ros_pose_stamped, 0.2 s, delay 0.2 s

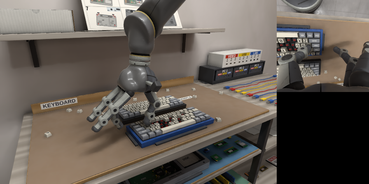R 531 -8 78, 5 12 -99, 38 92 13, 72, tips 0 -50 175, 30 124 157, 0 45 177, -30 124 157. Base. Camera 203 349 352, 61 -71 -35, -76 -65 -2
pose: {position: {x: 0.5315, y: -0.0076, z: 0.0781}, orientation: {x: 0.193, y: 0.979, z: 0.066, w: 0.011}}
gripper: {position: 0.0723}
thumb: {thumb_x: 0.0000, thumb_y: -0.0502, thumb_z: 0.1754}
index: {index_x: 0.0303, index_y: 0.1244, index_z: 0.1570}
middle: {middle_x: 0.0000, middle_y: 0.0453, middle_z: 0.1765}
ring: {ring_x: -0.0303, ring_y: 0.1243, ring_z: 0.1572}
base: {forward: 0.0000, left: 0.0000, turn_left: 0.000}

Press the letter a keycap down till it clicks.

pose: {position: {x: 0.5316, y: -0.0080, z: 0.0674}, orientation: {x: 0.194, y: 0.979, z: 0.068, w: 0.015}}
gripper: {position: 0.0704}
thumb: {thumb_x: 0.0000, thumb_y: -0.0478, thumb_z: 0.1745}
index: {index_x: 0.0303, index_y: 0.1245, index_z: 0.1570}
middle: {middle_x: 0.0000, middle_y: 0.0454, middle_z: 0.1767}
ring: {ring_x: -0.0303, ring_y: 0.1238, ring_z: 0.1574}
